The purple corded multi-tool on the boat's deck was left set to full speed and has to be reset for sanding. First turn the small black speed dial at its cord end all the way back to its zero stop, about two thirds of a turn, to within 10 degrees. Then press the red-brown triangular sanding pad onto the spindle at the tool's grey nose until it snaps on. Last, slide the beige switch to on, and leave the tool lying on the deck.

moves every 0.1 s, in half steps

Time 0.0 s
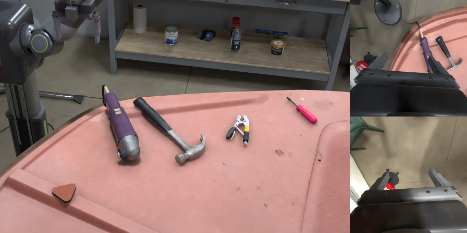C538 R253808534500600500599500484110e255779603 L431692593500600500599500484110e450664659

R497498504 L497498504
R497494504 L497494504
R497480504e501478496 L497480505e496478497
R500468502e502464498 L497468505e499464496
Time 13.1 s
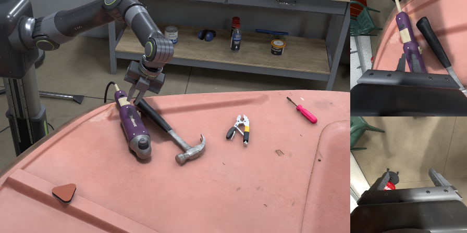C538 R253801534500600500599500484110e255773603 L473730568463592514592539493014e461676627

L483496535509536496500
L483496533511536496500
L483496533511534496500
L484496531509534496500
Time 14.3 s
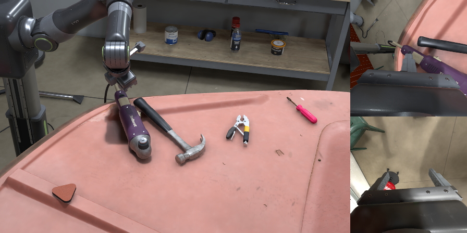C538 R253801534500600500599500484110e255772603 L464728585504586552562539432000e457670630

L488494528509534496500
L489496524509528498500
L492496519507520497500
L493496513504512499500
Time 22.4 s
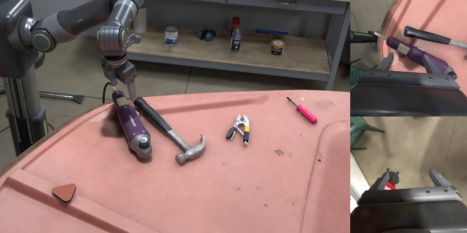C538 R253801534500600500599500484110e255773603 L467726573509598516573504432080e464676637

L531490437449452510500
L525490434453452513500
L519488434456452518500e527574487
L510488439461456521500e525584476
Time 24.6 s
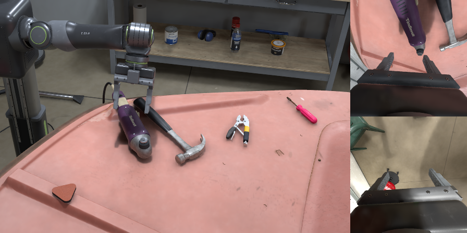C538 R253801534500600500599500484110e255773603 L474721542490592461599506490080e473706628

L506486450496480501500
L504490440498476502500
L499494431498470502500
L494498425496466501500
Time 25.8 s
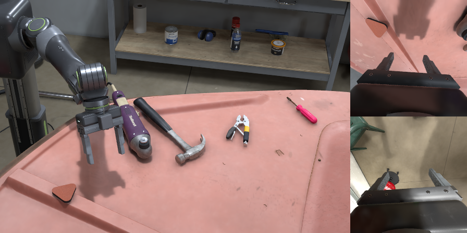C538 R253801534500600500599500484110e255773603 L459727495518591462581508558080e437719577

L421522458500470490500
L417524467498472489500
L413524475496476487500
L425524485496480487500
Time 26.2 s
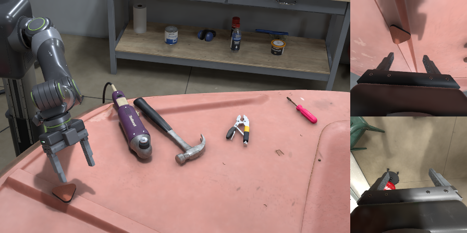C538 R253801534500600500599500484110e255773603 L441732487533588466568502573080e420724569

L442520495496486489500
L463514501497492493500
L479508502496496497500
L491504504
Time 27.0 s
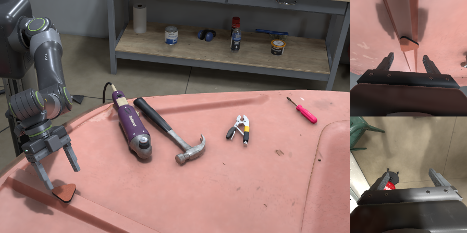C538 R253801534500600500599500484110e255773603 L434736486539586467564501577080e413729567

hold
hold
hold
L499498504
L500496502
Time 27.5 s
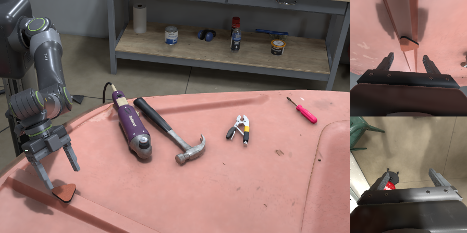C538 R253801534500600500599500484110e255773603 L434736486539586467564501577080e413729567

hold
hold
L499516506500500500496
L501532504500498498500
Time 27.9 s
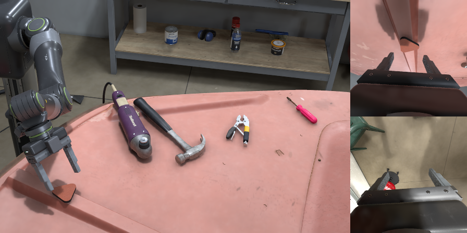C538 R253801534500600500599500484110e255773603 L434738486539586467564501577080e413729567

L502540502
L500536502
L499530504
L499520504
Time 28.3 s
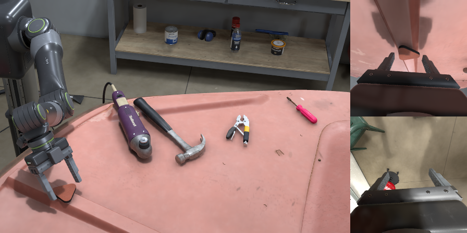C538 R253801534500600500599500484110e255773603 L435746486540585467563500578076e414735568

hold
L499500506
L499498506500500500460
L499498506500500500460
L497496504500500500460
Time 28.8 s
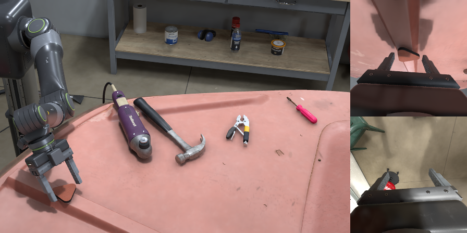C538 R253801534500600500599500484110e255773603 L435747486540585467563500578076e414736568

hold
L497498505
L499498506500500500460
L499498506500500500490
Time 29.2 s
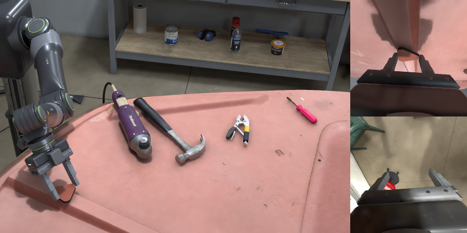C538 R253801534500600500599500484110e255773603 L435747486540586467563500577058e414736568

L499498506500500500490
L499496506500500500490
L497486505
L497472505
L495450507
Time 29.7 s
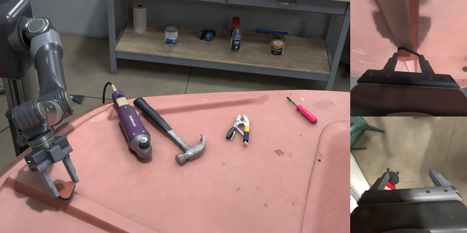C538 R253801534500600500599500484110e255773603 L435743486540586468563500577058e414734568

L495436507
L495450507
L496474507
hold
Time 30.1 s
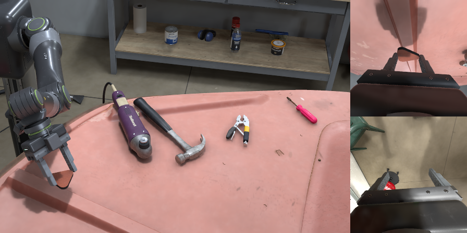C538 R253801534500600500599500484110e255773603 L434734486540586467563500577058e413728566

hold
hold
hold
L528472514499502504500
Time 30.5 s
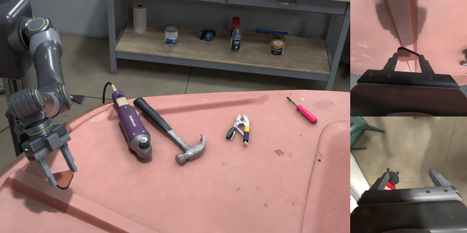C538 R253801534500600500599500484110e255773603 L435734486540586467564500577058e413727566

L558450524499506506500
L575448533499508506500
L580458538497508505500
L580462540497508505500
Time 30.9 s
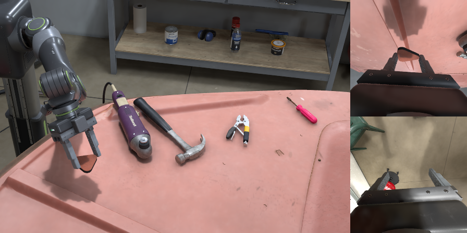C538 R253801534500600500599500484110e255773603 L449725492535587464567504574058e424721570

L577466544497510504500
L572470547498512502500
L571472553498514500500
L568474560498516498500
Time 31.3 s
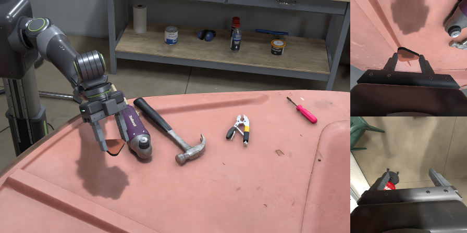C538 R253801534500600500599500484110e255773603 L468718502529587460575506566058e439718578

L566480568499520496500
L561488575499522494500
L552498580502524490500
L537512581504528489500
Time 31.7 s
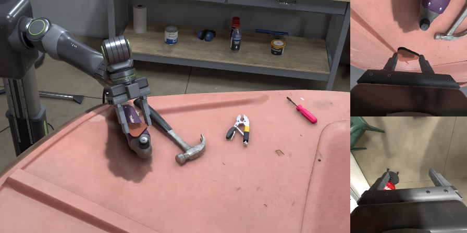C538 R253801534500600500599500484110e255773603 L481716518527585455586500552058e456720593

L521526578506528489500
L508534563506524491500
L499534545505516495500
L495526526505510497500
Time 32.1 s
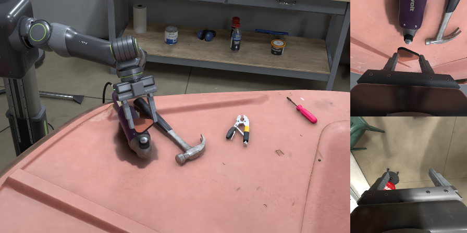C538 R253801534500600500599500484110e254773603 L484723529525585454592493539058e469719614

L496514511
L497506505
hold
hold
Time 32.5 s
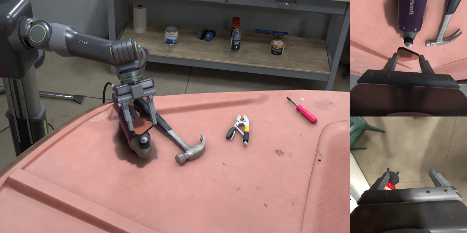C538 R253801534500600500599500484110e254773603 L483725530525586455593492537058e470719616

L498498508
hold
hold
hold
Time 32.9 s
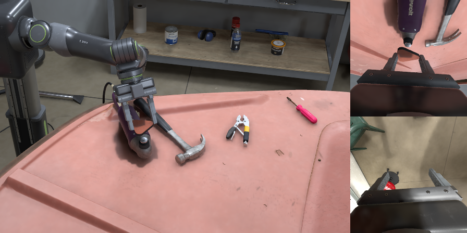C538 R253801534500600500599500484110e254773603 L483725530525586455593492537058e470719617

hold
hold
L497498505
L497498505
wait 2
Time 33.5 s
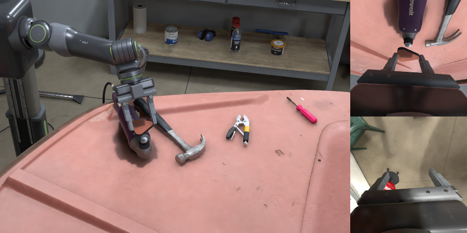C538 R253801534500600500599500484110e254773603 L483725530525586455593492537058e470719616

L502516500
L509534496500502502500
L506534499
L501526504500500500500
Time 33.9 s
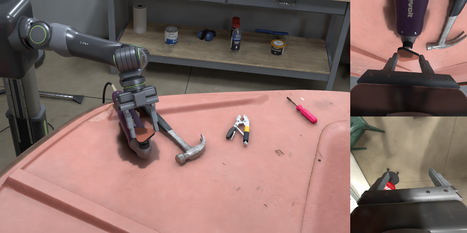C538 R253801534500600500599500484110e254773603 L485732529524586455593493536058e471720618

L498514508
L496506507
L497504505
L499504506
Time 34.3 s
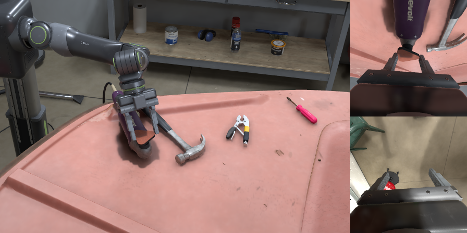C538 R253801534500600500599500484110e254773603 L485733529525586455593493536058e471721619

L499508506
L499512506
L499516506
L499520506
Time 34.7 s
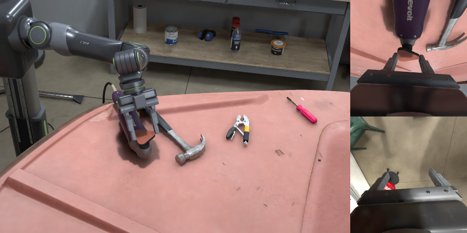C538 R253801534500600500599500484110e255773603 L485733529525585453593493536058e472720620

hold
L497518505
L497510505
L497500505
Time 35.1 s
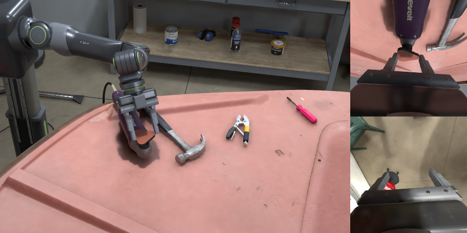C538 R253801534500600500599500484110e255773603 L485733529525585454593493536058e472720620

L497492505
L495488503
L495486505
L495484505
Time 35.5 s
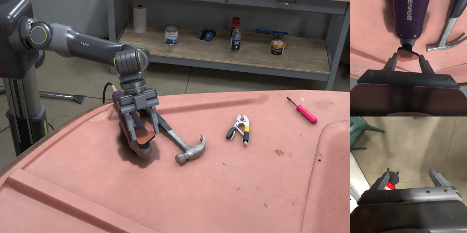C538 R253801534500600500599500484110e254773603 L485733529524586455593493536058e471721618

L496486507
hold
hold
hold
L497498505
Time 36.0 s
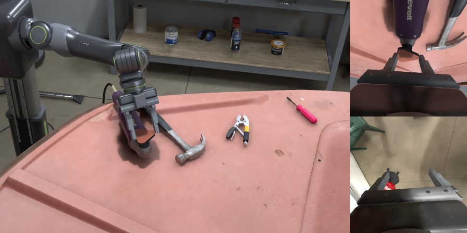C538 R253801534500600500599500484110e254773603 L485732529524586455593493536058e471721618

L497504505500500500522
hold
hold
hold
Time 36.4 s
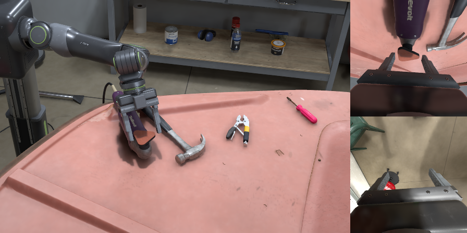C538 R253801534500600500599500484110e254773603 L485733529524586455593493536080e471721618

hold
hold
L497496505
L490468518
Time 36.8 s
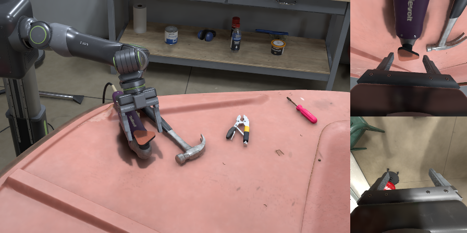C538 R253801534500600500599500484110e255773603 L485732529524586455593493536080e471721618

L486436530
L486418530
L485418526500500500506
L468432538
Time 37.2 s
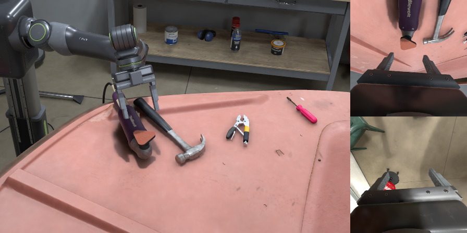C538 R253801534500600500599500484110e254773603 L481715535524586455593493536080e470715617

L453452554
L467474544
L487492524
hold
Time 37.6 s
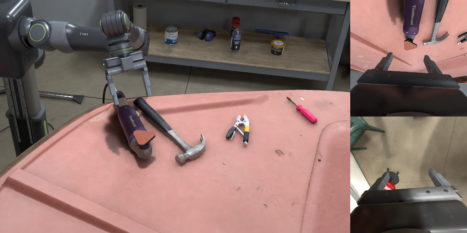C538 R253801534500600500599500484110e255773603 L476710541524586455593493536086e472709623

L500502502
hold
hold
hold
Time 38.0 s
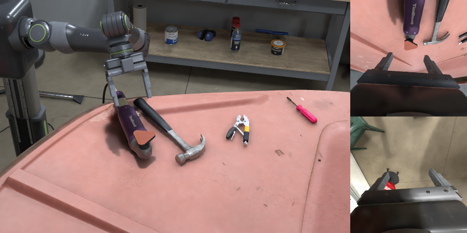C538 R253801534500600500599500484110e255773603 L476711540524586455593493536086e472709622

hold
hold
hold
hold
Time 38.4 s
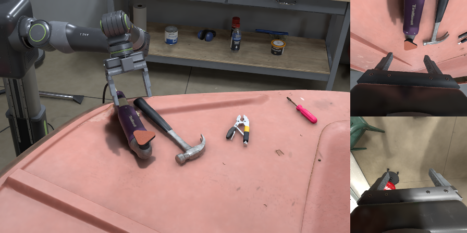C538 R253801534500600500599500484110e254773603 L476711541524586455593493536086e472709623

hold
L499498506
hold
hold
hold
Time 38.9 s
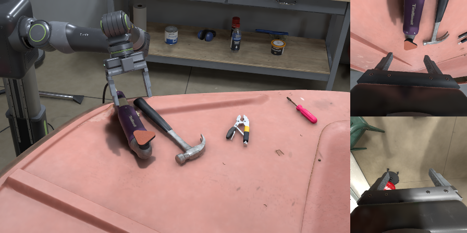C538 R253801534500600500599500484110e255773603 L476710541524586455593493536086e472709623

L499500506
L499502506
L502506511502500500500
L509514518505502503500
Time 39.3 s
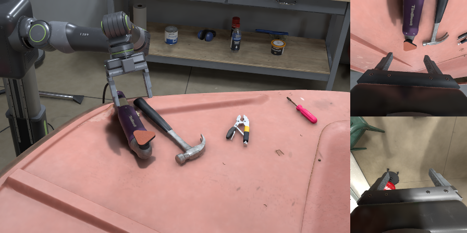C538 R253801534500600500599500484110e255773603 L477712541524587456593493536086e472708623

L517524526511504508500
L522530533514502511500
L525532540514502511500
L524530542516502513500
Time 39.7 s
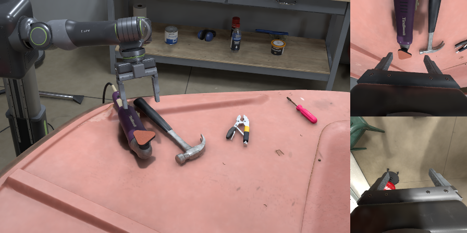C538 R253801534500600500599500484110e254773603 L481718546517592464594496534086e473702631

L522522543514500513500
L517514538511500514500e493452527
L511504535510498512500e486450520
L507498526506496511500e482450511
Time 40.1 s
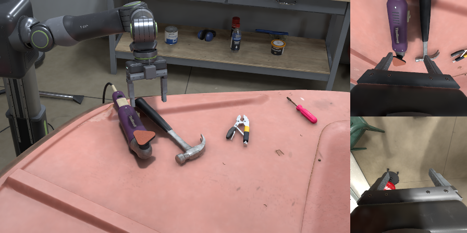C538 R253801534500600500599500484110e254772603 L486721553506596474594503534086e471691637

L503494517502496509500
L500490510501498506500
L498490508501498504500
L497492505500498502500
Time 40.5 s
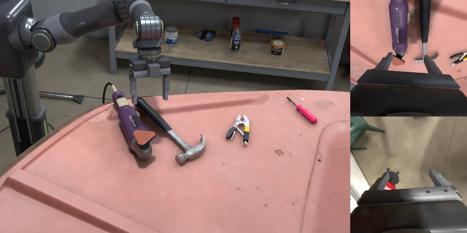C538 R253801534500600500599500484110e254772603 L487719553502597475593507536086e468682637

hold
hold
hold
hold
hold
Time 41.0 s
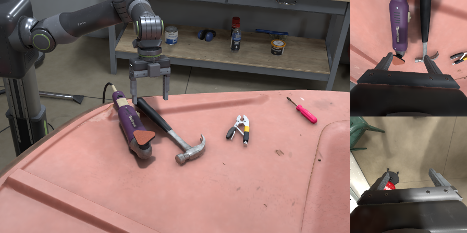C538 R253801534500600500599500484110e255772603 L487719553502597475593508536086e467681637

L494498511
L493498513
hold
hold
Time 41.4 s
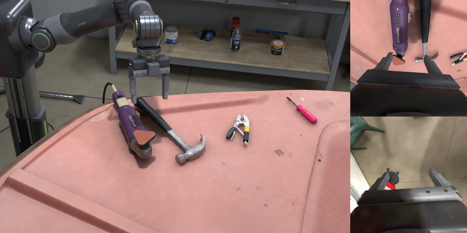C538 R253801534500600500599500484110e255772603 L487719554502597475593508536086e468683638

hold
hold
L484508509501502515500
L472520509504506531500
L470534508503506537500
